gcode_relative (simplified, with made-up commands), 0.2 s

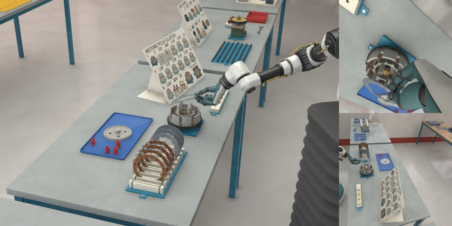R 431 -542 170, 86 -47 -20, -15 15 -98, 0, tips 16 40 125, 24 53 125, 7 51 125, -10 43 56, -22 42 51. Base. Camera 890 1239 1054, -16 -87 -47, -98 18 1

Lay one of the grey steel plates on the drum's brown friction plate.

G91 G1 X-2.6 Y-3.6 Z-8.9 A-2.1 B0.6 C1.0 S0.0
M100 (index) 0.2 1.3 0.4
